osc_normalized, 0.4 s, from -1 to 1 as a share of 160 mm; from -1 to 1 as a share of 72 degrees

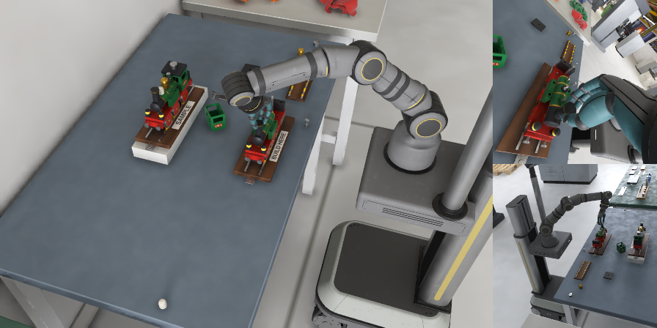R 471 154 156, 0 1 -100, -31 -95 -1, 17, tips 13 24 105, 20 53 106, 5 53 105. Base. Camera 184 1091 1061, 22 -64 -74, -95 -32 -1

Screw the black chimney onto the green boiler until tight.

[-0.006, -0.003, -0.010, -0.004, 0.008, -0.103, 0.95, 0.000, 0.000, 0.000, 0.000, 0.000, 0.000, 0.000, 0.000, 0.000, 0.000, 0.000, 0.000]
